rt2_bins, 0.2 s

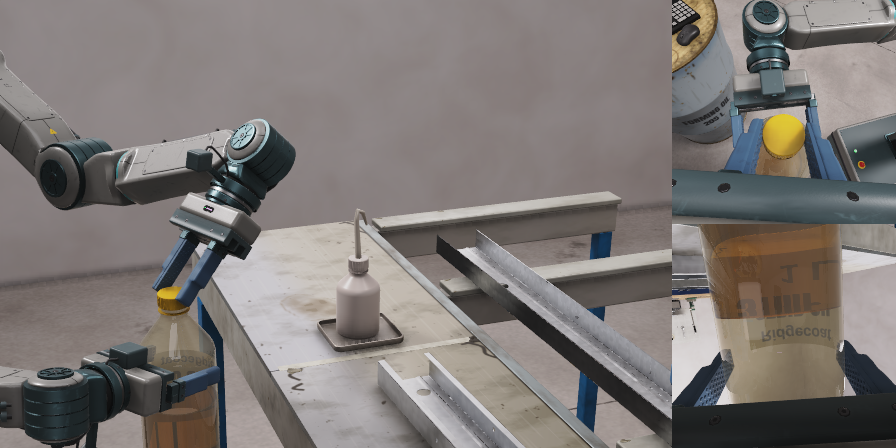R 737 -39 1109, 13 98 -17, -99 13 0, 97. L 737 -38 1214, -23 -67 -71, -94 33 0, 38. Camera 1484 -1106 1771, -41 84 -34, 90 44 0

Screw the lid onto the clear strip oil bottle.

0 128 128 129 128 128 143 53 128 128 128 127 127 112 129
